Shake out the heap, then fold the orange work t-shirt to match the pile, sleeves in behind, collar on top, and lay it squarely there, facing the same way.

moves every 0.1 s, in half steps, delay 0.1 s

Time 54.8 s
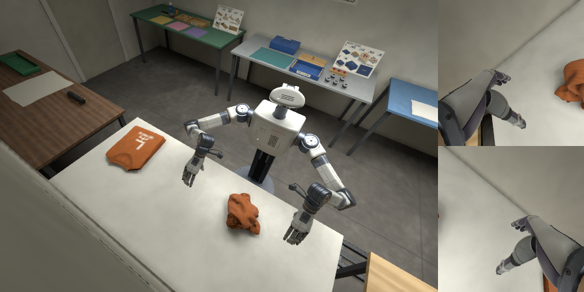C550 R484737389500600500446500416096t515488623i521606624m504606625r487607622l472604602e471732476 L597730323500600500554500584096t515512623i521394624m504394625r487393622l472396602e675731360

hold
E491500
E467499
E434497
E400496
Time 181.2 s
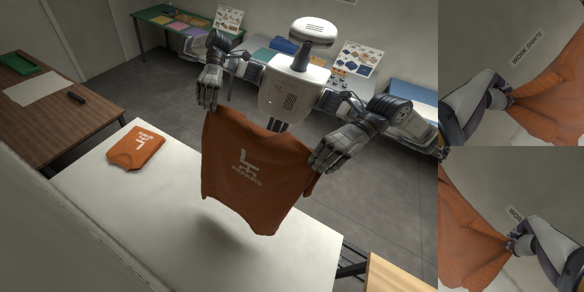C550 R502612384494593464484464408000t516541624i522552626m504547626r488547622l472549610e472612490 L574612330469593482581536547000t512457624i521449626m502450627r488454621l473451609e680614365

R574510488502508499500 L539512461501506497500
R580512486503508501500 L542512458501506497500
R586514485504508500500 L545514456501506497500
R590514483504508498500 L547514455501506497500
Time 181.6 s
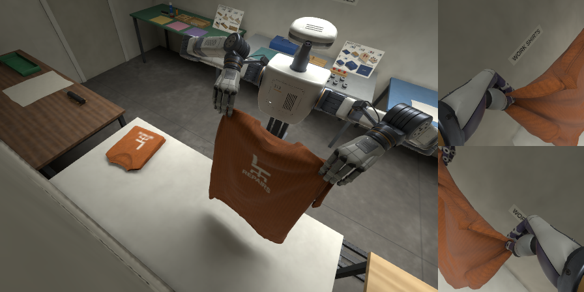C550 R516614382493594466479465409000t516541624i522552626m504547626r488547622l472549610e475607481 L581614323469594484583535544000t512457624i521449626m502450627r488454621l473451609e684618365

R590514483504508498500e537460444 L549512454501506497500
R591514485504508498500 L549512454501506497500
R593512486504508498500 L549514454501508497500
R592514484504508498500 L549514454501508497500e508506503
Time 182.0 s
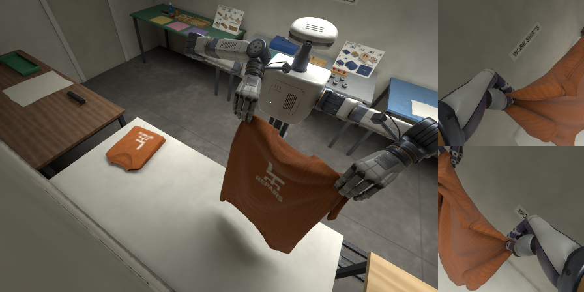C550 R533617379492595469473468409000t516541624i522552626m504547626r488547622l472549610e482600470 L591617314470594486585533540000t512457624i521449626m502450627r488454621l473451609e686621366

R594514483503510501500 L548514452502508495500
R594514483503510501500 L550514451502506495500
R592514484504508498500 L548516452501506497500
R592514484504508498500 L548514452501506497500
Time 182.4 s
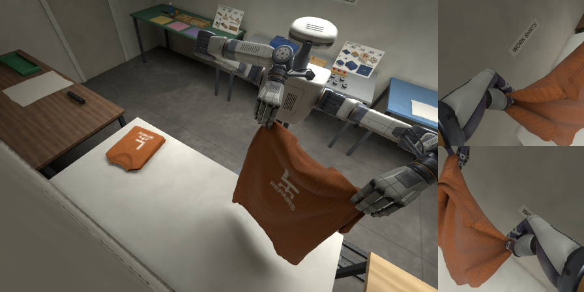C550 R551620376490595471467470411000t516541624i522552626m504547626r488547622l472549610e494593458 L600619305472595488588530536000t512456624i521449626m502450627r488454621l473451609e687622366

R591514485504508498500 L547514455501508497500
R587514487502508499500 L545512456500508496500
R584512486502508499500 L545514456500506496500
R582512487502508499500 L543512459501506497500
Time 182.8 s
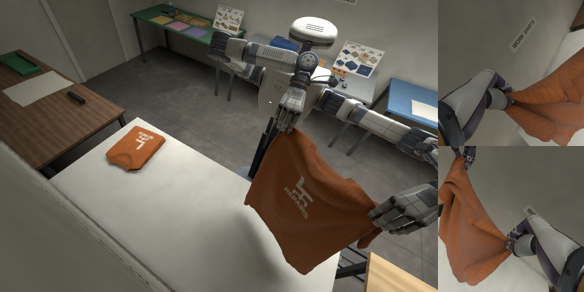C550 R569623374490596474462472412000t516541624i522552626m504547626r488547622l472549610e509588447 L610622296473596490590528532000t512456623i521449626m502450627r488454621l473451609e685623364

R578512487504508498500e582476471 L542512462501506497500
R574512488504508498500e587462491 L540512463501506497500
R573510489502506499500e590456503 L538510464501506497500
R566510490502506499500e581472498 L533508468501506497500
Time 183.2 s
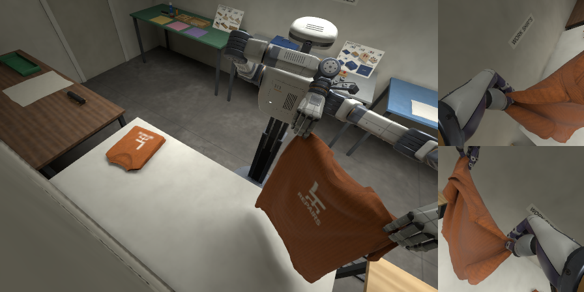C550 R584625371489597477457474413000t516542624i522553626m504547626r488547622l472549610e525584441 L618625289475596492592527529000t512456623i521449626m502450627r488454621l473451609e681623363

R558508492502506499500e566494486 L530508470
R551508491e549514474 L526508472500504496500
R543506492502504499500e538524468 L522508476
R526504494e522520476 L513504485
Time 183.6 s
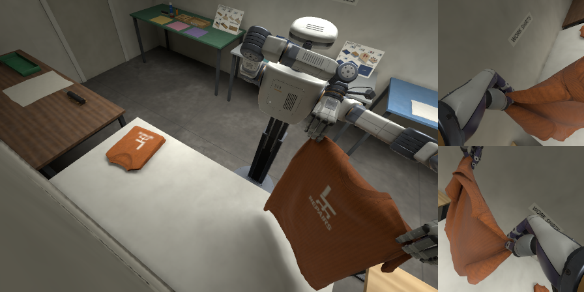C550 R597627370488597478454475415000t516542624i522553626m504547626r488547622l472549610e539581439 L625627283475597494593525526000t512456623i521449626m502450627r488454621l473451609e674621360

hold
hold
hold
hold
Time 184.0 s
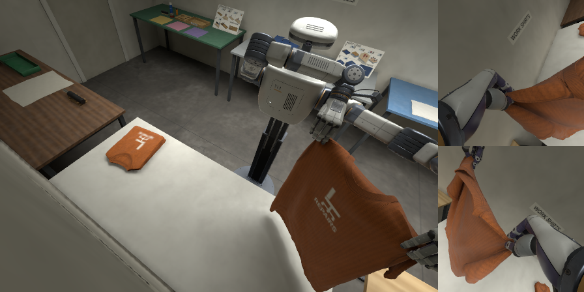C550 R600628369488597479453476415000t516542624i522553626m504547626r488547622l472549610e542584436 L627628281476597494594524525000t512456623i521449626m502450627r488454621l473451609e671619360

hold
hold
R498502496
R497502495
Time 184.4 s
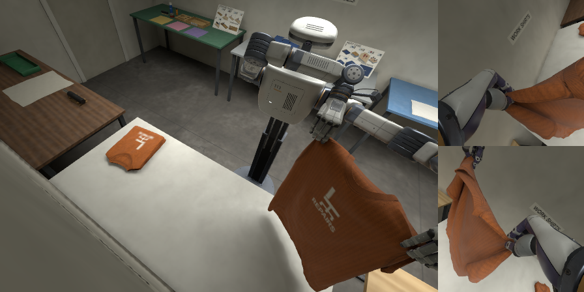C550 R600628369488597479453476415000t516542624i522553626m504547626r488547622l472549610e542584436 L627627281477597494594524525000t512456623i521449626m502450627r488454621l473451609e671619360

R497504493
R497502495
R498502496
hold
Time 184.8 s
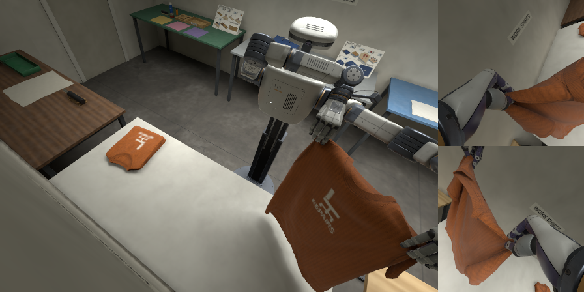C550 R599628368488597479453476415000t516542624i522553626m504547626r488547622l472549610e542584436 L627627281477597494594524525000t512456623i521449626m502450627r488454621l473451609e671619360

hold
hold
hold
hold
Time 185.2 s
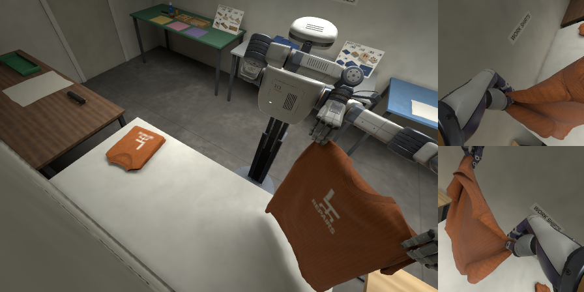C550 R599628368488597479453476415000t516542624i522553626m504547626r488547622l472549610e542584436 L627627281477597494594524525000t512456623i521449626m502450627r488454621l473451609e671619360

B500502498
B500507494
B500514489
B500521483
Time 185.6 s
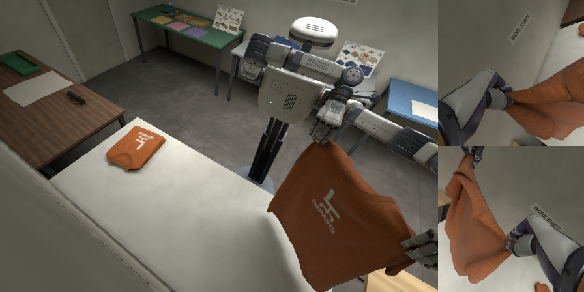C550 R599628367488597479452476416000t516542624i522553626m504547626r488547622l472549610e542584435 L626627281477597494594524524000t512456623i521449626m502450627r488454621l473451609e672619359

B499527478
B499533473
B499539469
B497544465
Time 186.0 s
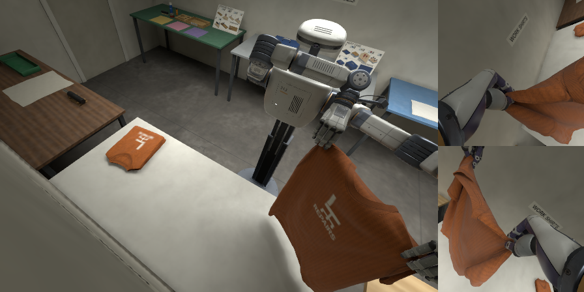C550 R601628362487597480447476419000t516542624i522553626m504547626r488547622l472549610e549584434 L623627274476597495595524519000t512456623i521449626m502450627r488454621l473451609e673619349

B495550461
B493555457
B491558454
B489562451
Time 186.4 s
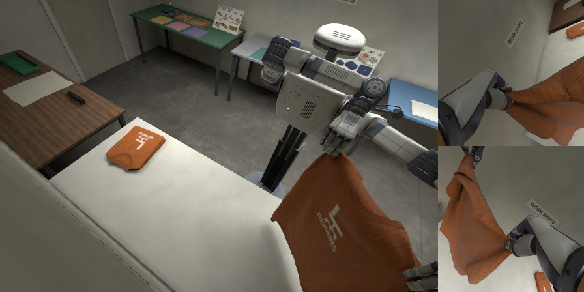C550 R606628353485597481438476425000t517542624i522553626m504547626r488547622l472549610e562584431 L616627263476597498597524507000t512456623i521449626m502450627r488454621l473451609e675619332

B485566448
B482567447
B479568446
B476568446
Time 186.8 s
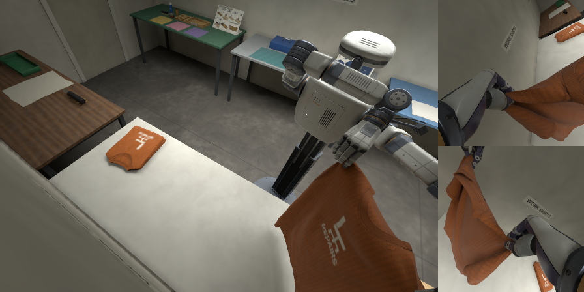C550 R613628344482597484427476436000t517542624i522553626m504547626r488547622l472549610e581584427 L610627253476597502597524493000t512456623i521449626m502450627r488454621l473451609e679619312

B473568445
B470567444
B468565445
B466562447
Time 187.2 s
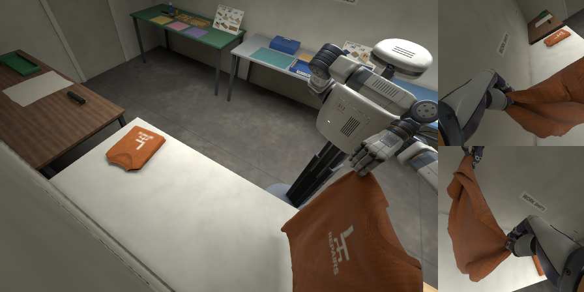C550 R623628336480597487418476449000t517542624i522553626m504547626r488547622l472549610e605584423 L605627247477597506594524477000t512456623i521450626m502449627r488454621l473451609e682619294

B465557449
B464554449
B465549453
B465545456
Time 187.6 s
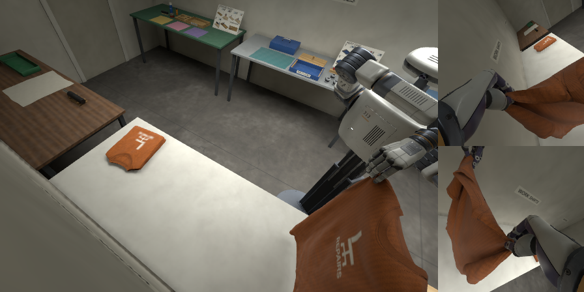C550 R634628331478597491411476462000t517541624i522553626m504547626r488547622l472549610e629584420 L602627245478597510589524462000t512456623i521450626m502449627r488454621l473451609e685619281

B467539459
B470534463
B472530467
B475525471
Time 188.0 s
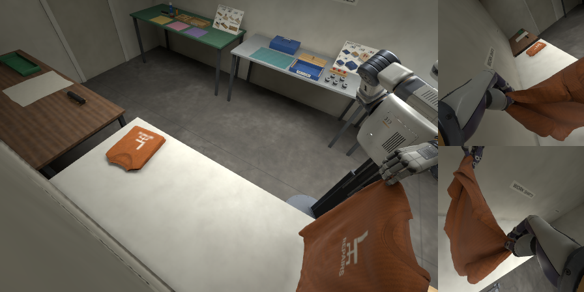C550 R643628329477597493407476473000t517541624i522553626m504547625r488547622l472549610e649584418 L601627248479597512584524452000t512456623i521450626m502449627r488454621l473451609e687619273

B479520476
B483515481
B488511487
B493507492
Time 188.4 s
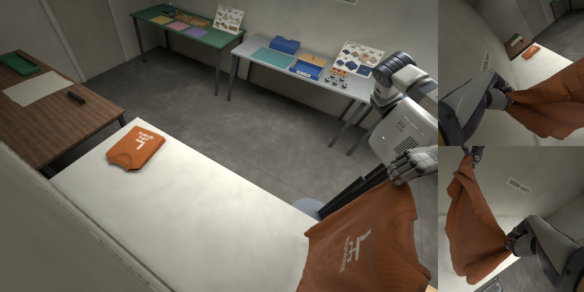C550 R648628329476597495405476481000t517541624i522553626m504547625r488547622l472549610e662584417 L600627251480597514580524445000t512456623i521450626m502449627r488454621l473451609e689619269

hold
hold
R497500503
hold
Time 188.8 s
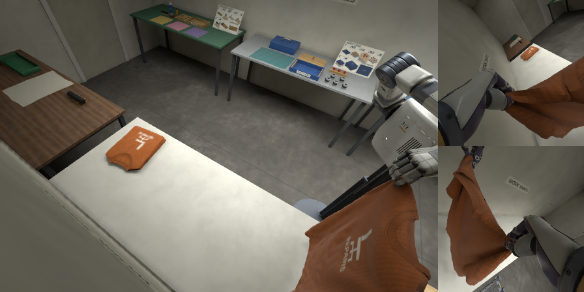C550 R649628328476597496405476482000t517541624i522553626m504547625r488547622l472549610e664584417 L600627252480597514579524444000t512456623i521450626m502449627r488454621l473451609e689619268

hold
hold
hold
hold
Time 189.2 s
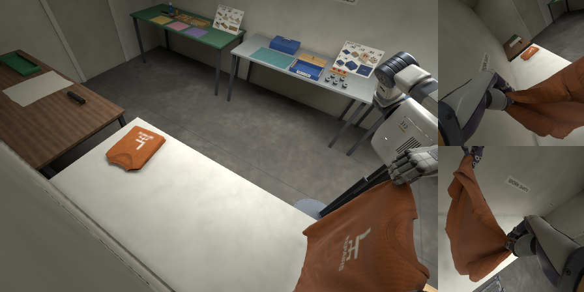C550 R649628329476597496405476482000t517541624i522553626m504547625r488547622l472549610e664584417 L600627252480597514579524444000t512456623i521450626m502449627r488454621l473451609e689619268

hold
hold
hold
E507503
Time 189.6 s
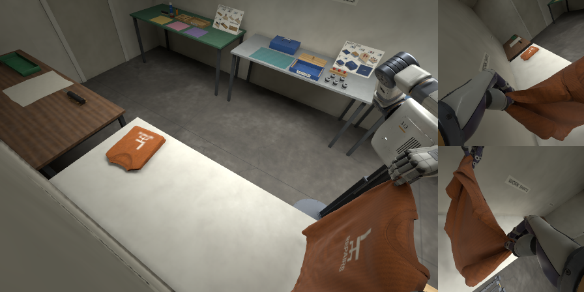C550 R649628329476597496405476482000t517541624i522553626m504547625r488547622l472549610e664584417 L600627252480597514579524444000t512456623i521450626m502449627r488454621l473451609e689619268

E530514
E562530
E593545
E611554
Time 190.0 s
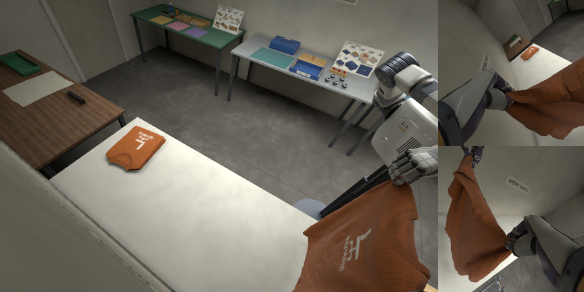C550 R649628329476597496405476482000t517541624i522553626m504547625r488547622l472549610e664584417 L600627252480597514579524444000t512456623i521450626m502449627r488454621l473451609e689619268

E610553
E589543
E555526
hold
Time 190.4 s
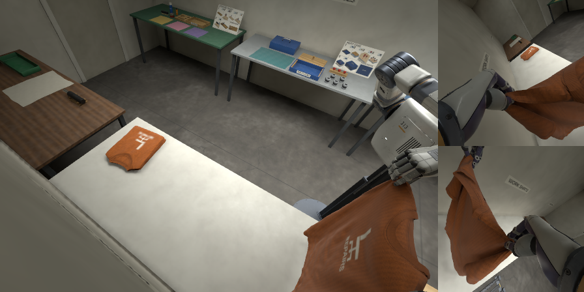C550 R649628329476597496405476482000t517541624i522553626m504547625r488547622l472549610e664584417 L600627252480597514579524444000t512456623i521450626m502449627r488454621l473451609e689619268

hold
hold
hold
hold
